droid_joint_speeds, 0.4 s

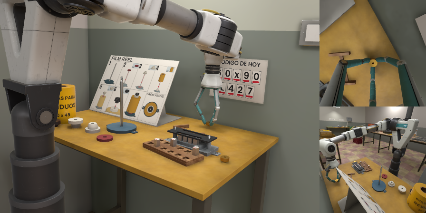R joints 77 16 -82 43 -102 82 -95, 698 -93 827, 0 0 -100, 52 -86 0, 21, tips 0 -15 199, 15 9 199, -16 9 199. Torso joints 378. Base. Camera -329 -737 1162, 73 65 -23, 67 -74 3

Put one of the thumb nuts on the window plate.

[0.13, 0.23, 0.01, 0.50, 0.07, 0.19, -0.14, 0.97, 0.000, 0.000, 0.000, 0.000, 0.000, 0.000, 0.000, 0.000, 0.000, 0.000, 0.000, 0.000, 0.000]
